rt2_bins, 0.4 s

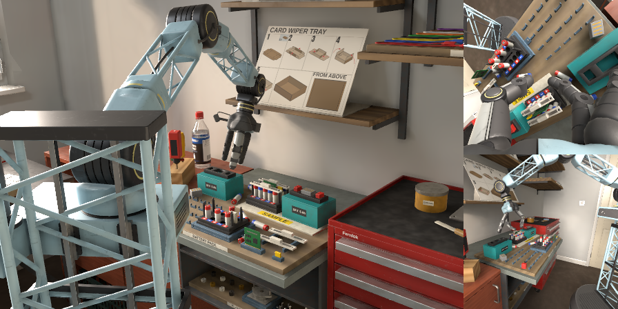R 801 -117 1039, -35 21 -91, 93 20 -31, 27, tips 0 -26 176, 30 124 157, 0 24 178, -30 124 157. Base. Camera -934 -416 1633, 94 16 -31, 16 -99 -4

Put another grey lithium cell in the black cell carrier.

0 170 108 92 128 92 33 210 128 128 128 128 128 128 128 128 128 128 128 128 128 128 128
